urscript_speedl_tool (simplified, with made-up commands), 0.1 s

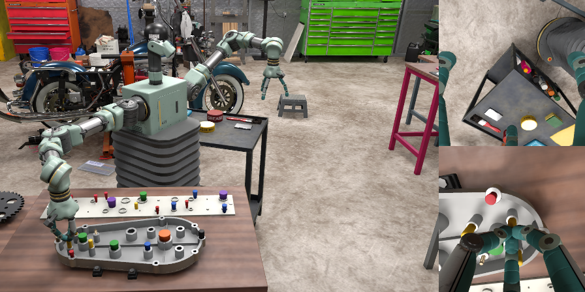R -485 822 1041, 0 100 0, -81 0 59, 0, tips 0 -8 148, 7 4 148, -7 4 148. L 275 609 1949, 0 100 0, -56 0 -83, 142, tips 0 82 147, 71 -41 147, -71 -41 147. Base. Camera 1909, 1 42 91, 100 -1 0

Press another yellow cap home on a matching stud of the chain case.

right: speedl(in_tool([0.001, 0.000, 0.049, 0.00, 0.00, 0.00]), a=5)
right: rq_move(255)
right: set_thumb([0.000, -0.016, 0.015])
right: set_index([0.028, 0.019, 0.024])
right: set_middle([-0.038, 0.009, 0.023])
left: speedl(in_tool([0.000, 0.000, 0.000, 0.00, 0.00, 0.00]), a=5)
left: rq_move(0)
left: set_thumb([0.000, 0.000, 0.000])
left: set_index([0.000, 0.000, 0.000])
left: set_middle([0.000, 0.000, 0.000])
set_base([0.000, 0.000, 0.00])
